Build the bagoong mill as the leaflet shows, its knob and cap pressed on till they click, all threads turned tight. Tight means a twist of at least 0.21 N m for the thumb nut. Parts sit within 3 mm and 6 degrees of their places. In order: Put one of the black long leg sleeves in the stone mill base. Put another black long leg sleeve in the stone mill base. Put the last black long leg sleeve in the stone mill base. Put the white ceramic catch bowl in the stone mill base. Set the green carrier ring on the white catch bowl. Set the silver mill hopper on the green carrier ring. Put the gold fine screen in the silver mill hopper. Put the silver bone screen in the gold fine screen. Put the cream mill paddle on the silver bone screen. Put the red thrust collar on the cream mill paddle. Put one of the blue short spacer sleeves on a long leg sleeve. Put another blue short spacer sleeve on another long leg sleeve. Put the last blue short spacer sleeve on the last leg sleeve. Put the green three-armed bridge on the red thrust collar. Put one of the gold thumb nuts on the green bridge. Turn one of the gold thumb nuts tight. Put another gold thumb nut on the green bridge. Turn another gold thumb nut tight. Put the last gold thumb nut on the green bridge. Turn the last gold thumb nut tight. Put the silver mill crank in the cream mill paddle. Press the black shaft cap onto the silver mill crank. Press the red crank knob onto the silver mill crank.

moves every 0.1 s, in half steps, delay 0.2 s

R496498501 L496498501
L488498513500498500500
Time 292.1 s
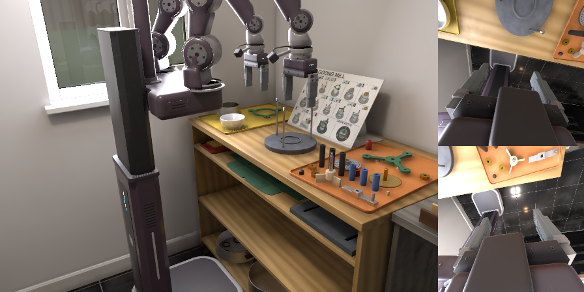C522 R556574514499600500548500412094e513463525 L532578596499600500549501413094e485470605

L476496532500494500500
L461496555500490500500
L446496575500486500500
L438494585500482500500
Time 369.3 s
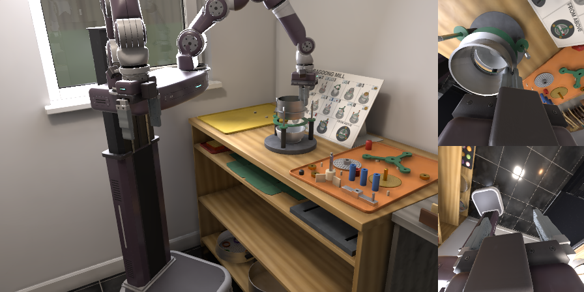C522 R449574462500600501452500412094e435463504 L580600605500600499588499453005e535490609

L496524501
L496520501
L498516500
L496514501
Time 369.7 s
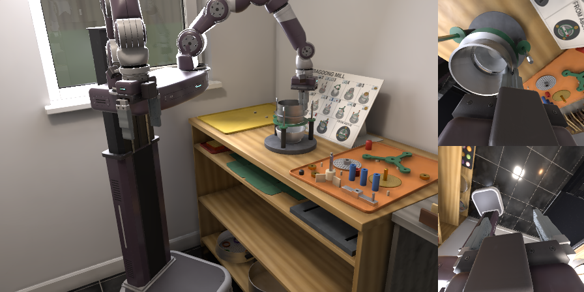C522 R449574462500600501452500412094e435463504 L580605605500600500588500453005e538493608

L496508501
hold
hold
L498504500
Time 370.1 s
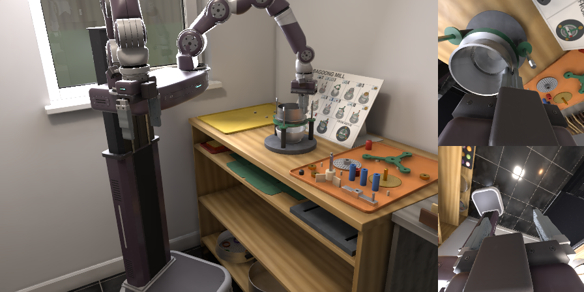C522 R449574462500600501452500412094e435463504 L580608605500600500588500453005e539495608

L496512501
L496512501
L498508500
L498502500
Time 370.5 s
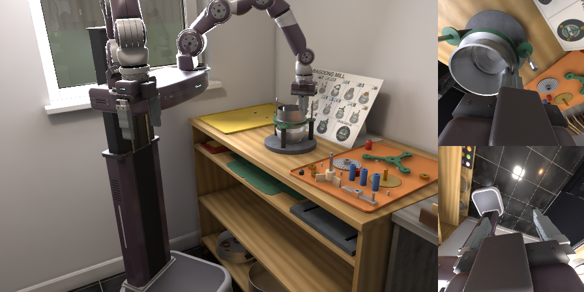C522 R449574462500600501452500412094e435463504 L580611605500600500588500453005e540497608

hold
hold
L498500500500500500510
hold
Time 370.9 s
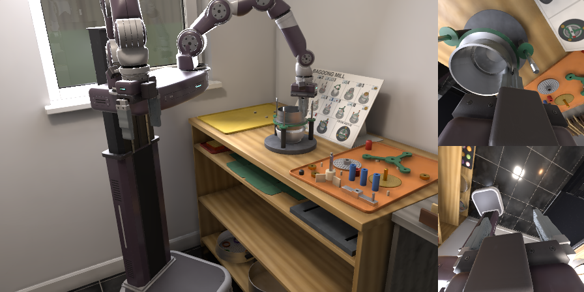C522 R449574462500600501452500412094e435463504 L580611605500600500588500453005e540498608

hold
hold
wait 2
L498476502
L497454503500502500500
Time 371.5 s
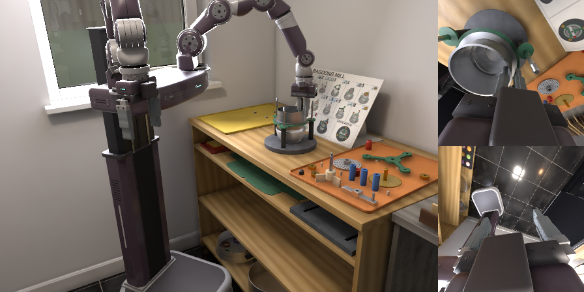C522 R449574462500600501452500412094e435463504 L580611605499600500588500453015e540498608

L483436508500512500500
L466426513500524500500
L445430522500542500500
L429438529500556500500
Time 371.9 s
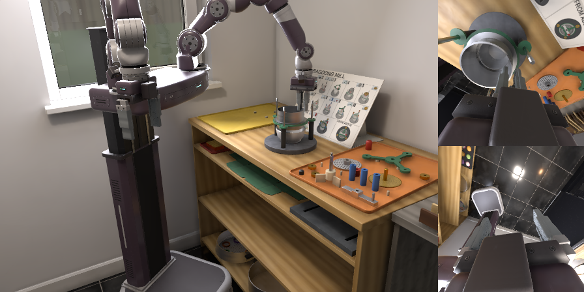C522 R449574462500600501452500412094e435463504 L578600606500600500585500448015e533487609

Re500502500 L421442533500560500500e441432519
L419444533500562502500
L421446533502562502500
L425448530502560502500
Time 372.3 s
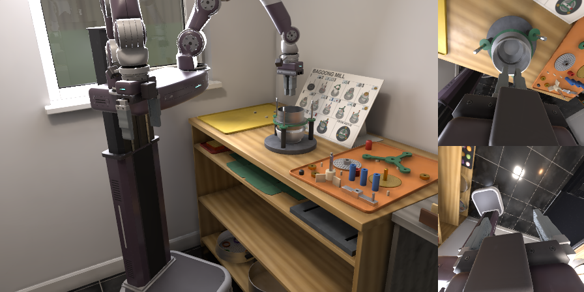C522 R449574462500600501452500412094e435463504 L563587612501600499557499418015e519472614

L434454526500552502500
L447464521500540502500
L464476516502528502500
L478486511502516502500
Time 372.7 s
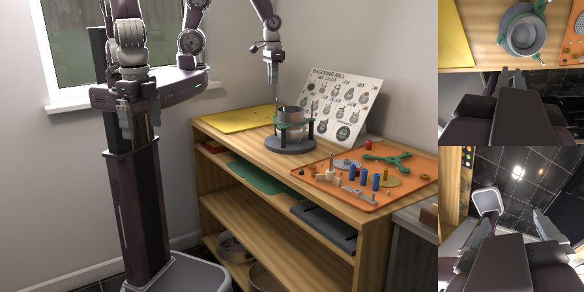C522 R449574462500600501452500412094e436463504 L547576619501600499516499401015e505463616

L489494506500508502500
hold
hold
hold
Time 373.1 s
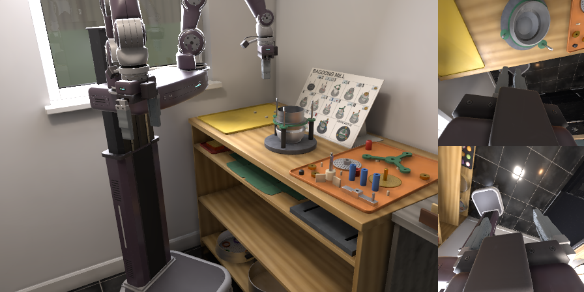C522 R449574462500600501452500412094e435463504 L544574620501600500508500400015e501462617

L498498500
B504496503
B511489509
B518482516
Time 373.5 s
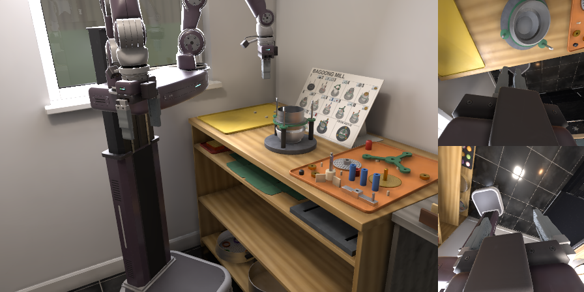C522 R450574462500600500452500412094e436463503 L544574620500600500508500400015e502462616

B525476522
B532469527
B538464531
B542460535
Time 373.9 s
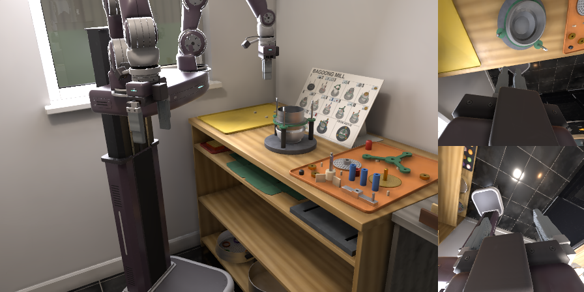C522 R462574449500600500458500409094e445463489 L545574613501600500514500401015e504462606

B545458537
B547456539
B548456541
B547456541
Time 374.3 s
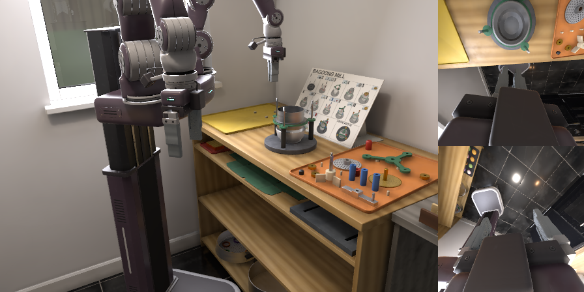C522 R489574424500600501470500405094e465463465 L551574597500600500527500404015e510462588

B546457538
B542460535
B538464532
B533469528
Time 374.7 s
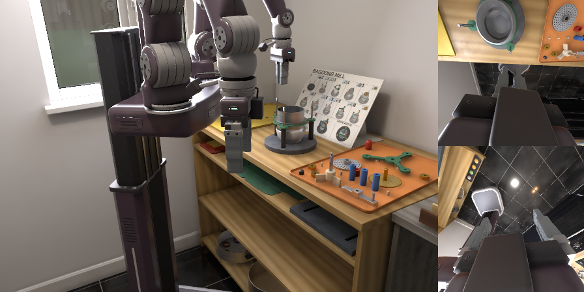C522 R514574407499600501480501402094e488463443 L557574586500600500537500407015e517462570

B527474523
B520480517
B513487511
hold
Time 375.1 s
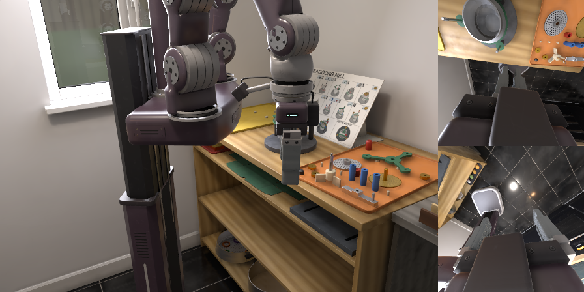C522 R533574396499600501488501401094e503463432 L562574578500600500544500410015e523462560

hold
hold
hold
hold
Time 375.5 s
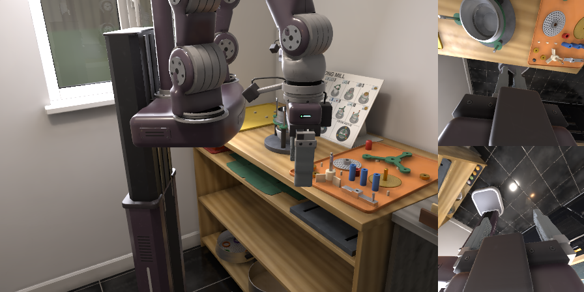C522 R533574397500600500488500401094e505463430 L561574578500600500545500410015e524461559

hold
hold
hold
hold
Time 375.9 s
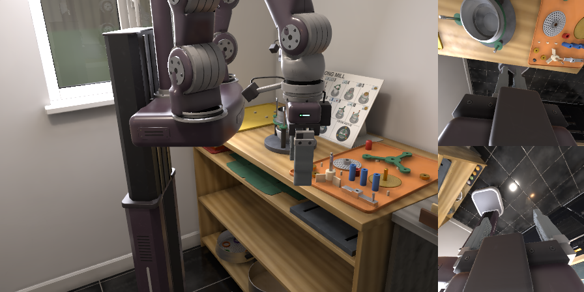C522 R533574396499600501488501401094e505463430 L562574578500600500544500410015e524462559

L512510489500500500512
L529524473
L545536460
L557546451500498500500
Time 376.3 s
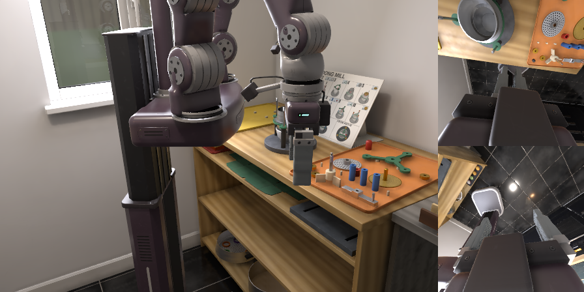C522 R533574397500600500488500401094e505463430 L565576575500600500544500410027e528463559

L564552446
L565554441
L565554441498498498500
L567552441
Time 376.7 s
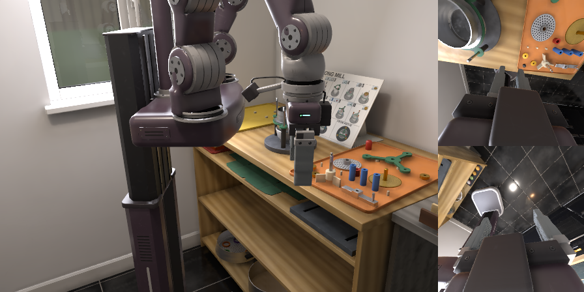C522 R533574396499600500488500401094e505463430 L579587564499600501545501411027e543472555

L567552441
L567554441500498498500
L565552441
L564552444
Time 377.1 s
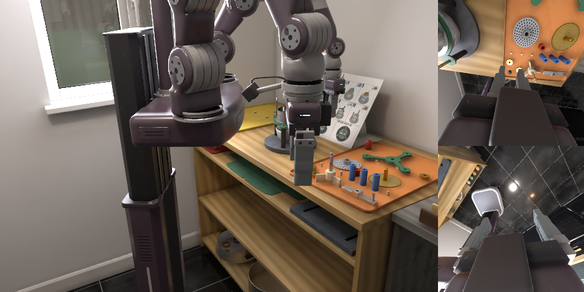C522 R533574396499600500488500401094e505463430 L594600551499600501547501412027e557484548

L566552443
L567554441497498497500
L566554443
L566552443500498498500
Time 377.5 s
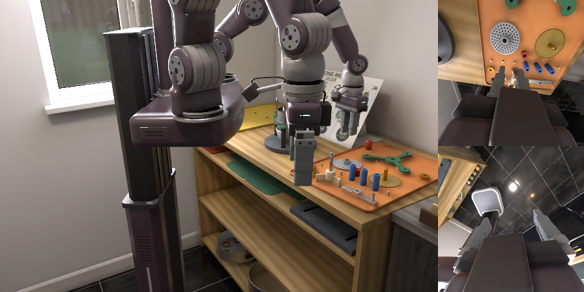C522 R533574396499600501488500401094e505463430 L610613536499600500548501412027e567499540

L566552443
L562550446
L554542454
L543534462497498497500
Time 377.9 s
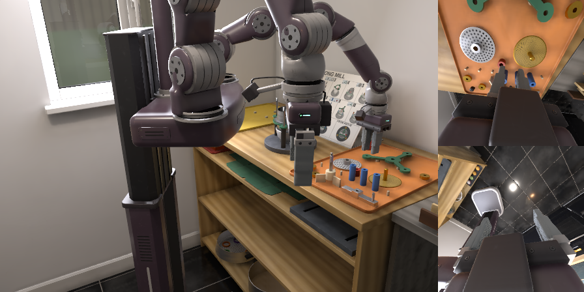C522 R533574396499600501488500401094e505463430 L623623525498600501549502413027e574519533

L530524475
L517512486
L509504494
hold
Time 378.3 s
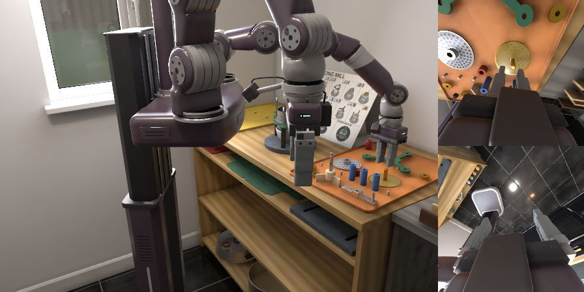C522 R533574396499600501488501401094e505463430 L630629519499600500549500413027e575532530

hold
L498498502500500500500
hold
L498498500
hold
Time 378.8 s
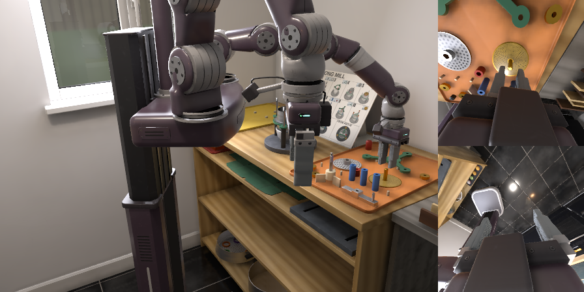C522 R533574396499600501488501401094e505463430 L631629519499600500549500413027e575533530

hold
L498514502
L497532505
L497540505
L499538504
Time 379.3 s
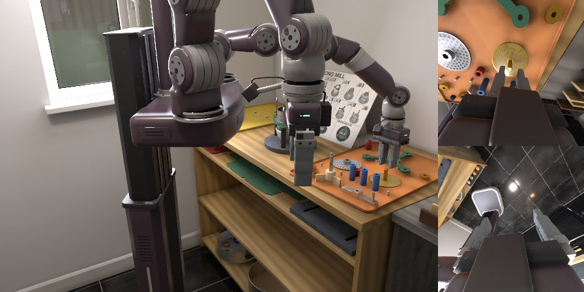C522 R533574396499600501488501401094e505463430 L631632519499600500549500413027e575537530

L499528504
L498516502
L498506500
hold
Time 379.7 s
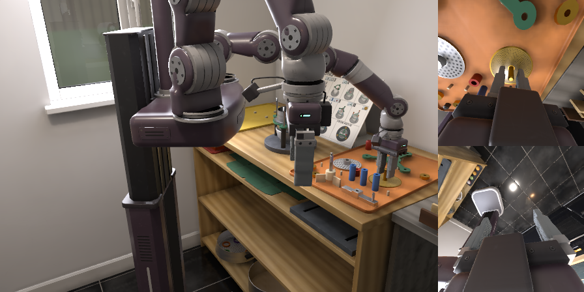C522 R533574396499600501488501401094e505463430 L631640519499600500549500413027e575544530

hold
L498498502500500500473
hold
hold
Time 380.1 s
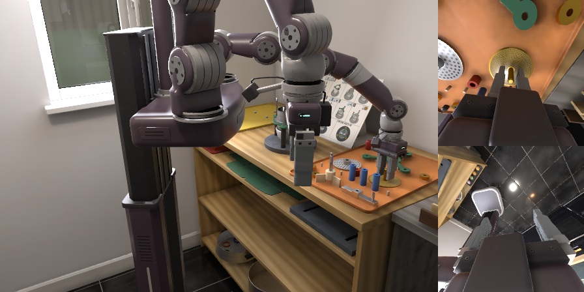C522 R533574396499600501488501401094e505463430 L631640519499600500549500413012e575545530

hold
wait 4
L496474501
L495448505
L484430522
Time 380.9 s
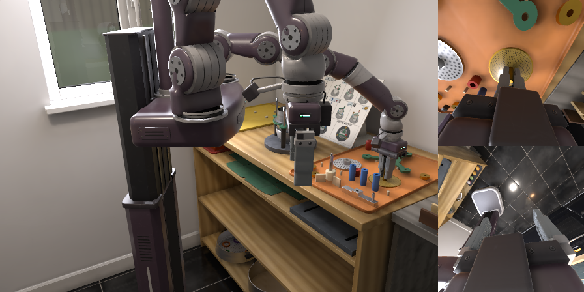C522 R533574396499600501488501401094e505463430 L631637519499600500549500413011e575542530

L470424543
L454432565
L444448581
L439456589500498502500
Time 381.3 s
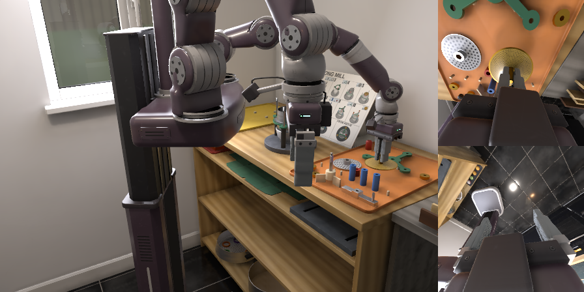C522 R533574396499600501488501401094e505463430 L624623530500600500549500413011e574520535

L439456589
L439456587
L439458587500498502500
L439456587
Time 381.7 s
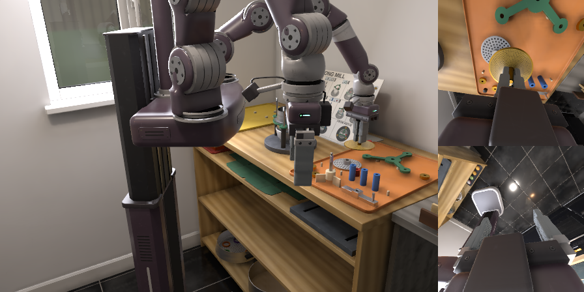C522 R533574396499600501488501401094e505463430 L611613549500600499550499414011e569503546

L439456587
L439458587502498502500
L439458587
L441458586
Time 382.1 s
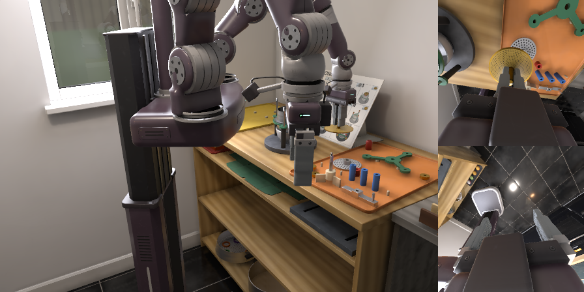C522 R533574396499600501488501401094e505463430 L599605565500600499551499414011e560491558

L439456589
L439456589500498502500
L441456586
L439456587
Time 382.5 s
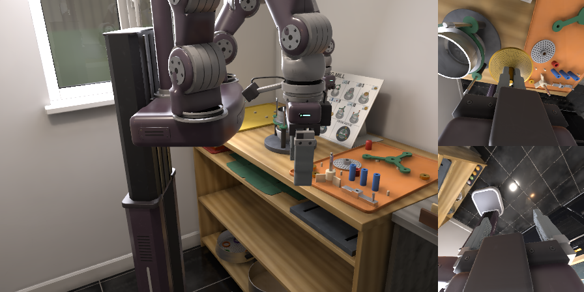C522 R533574396499600501488501401094e505463430 L586596584500600499552499415011e550482568

L439458587502498502500
L439468587
L442484582
L457516558
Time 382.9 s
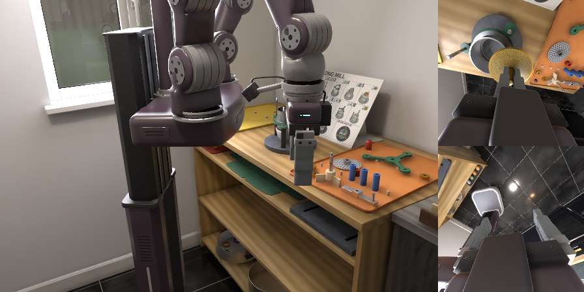C522 R533574396499600501488501401094e505463430 L573588603499600499553499415011e539477577

L476546532
L491544514
L497530503
hold
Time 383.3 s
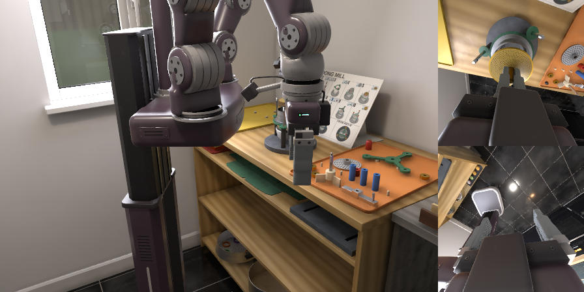C522 R533574397499600501488500401094e505463430 L568595612499600499553500415011e539481584

L498500498
hold
L498498500500498500500
hold
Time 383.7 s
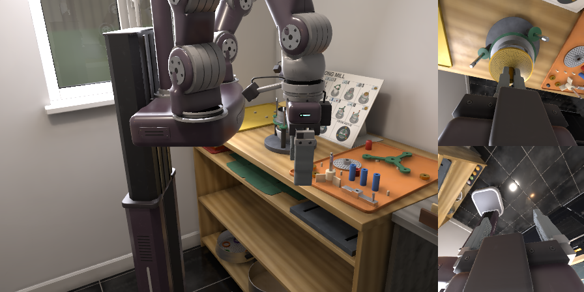C522 R533574397499600501488500401094e505463430 L567597611499600500553500415011e540482585

hold
L498498498
hold
hold
hold
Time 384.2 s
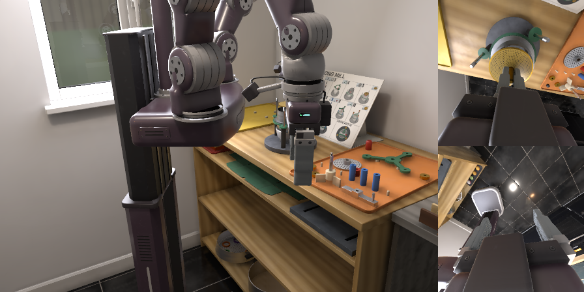C522 R533574397499600501488500401094e505463430 L568597611499600500554500416011e540483585

hold
L499512496
L500526492
L499528494500502498500
L498522498
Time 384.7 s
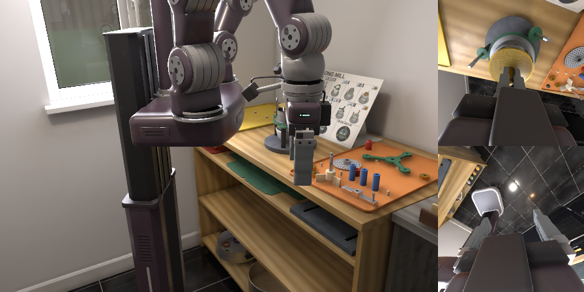C522 R533574397499600501488500401094e505463430 L568600611499600499554500416011e541485585

L498520498500500500500
L498520498
hold
L498500498
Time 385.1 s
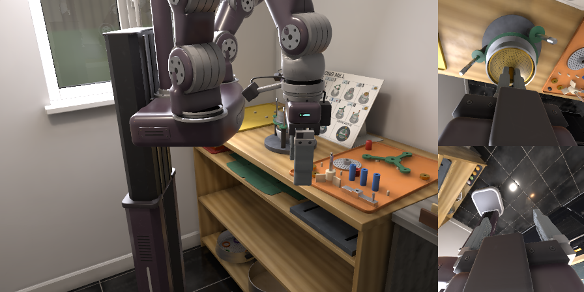C522 R533574397499600501488500401094e505463430 L568605610499600499553500415011e543488587

L498498498
hold
L498502500
L498520500
L498542498
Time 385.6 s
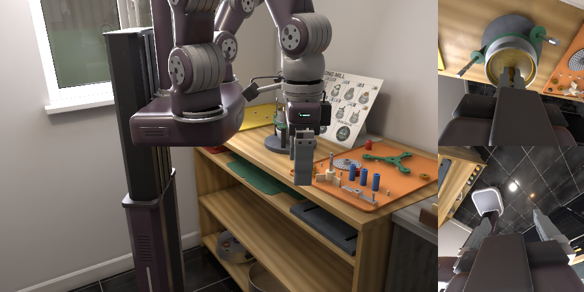C522 R533574397499600501488500401094e505463430 L568606610499600499553500415011e543489587

L498548498
L498542500
L498530498
L498520498
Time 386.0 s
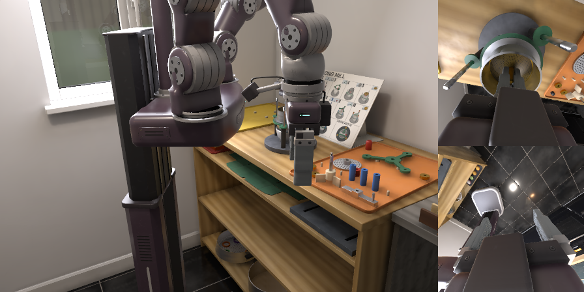C522 R533574397499600501488500401094e505463430 L568616611499600499553500415011e546497590

L498508498
hold
hold
hold
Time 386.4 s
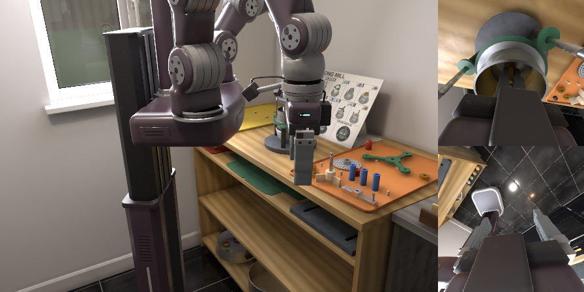C522 R533574397499600501488500401094e505463430 L568619610499600499553500415011e547499591

L498500500500500500512
hold
hold
hold
hold
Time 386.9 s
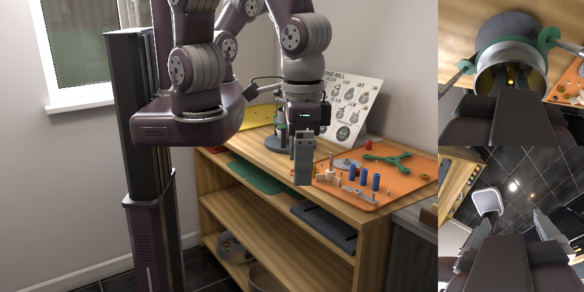C522 R533574397499600500488500401094e505463430 L568619611499600499553500415023e547499591

hold
L498474498
L500446498
L501420496
L504404491
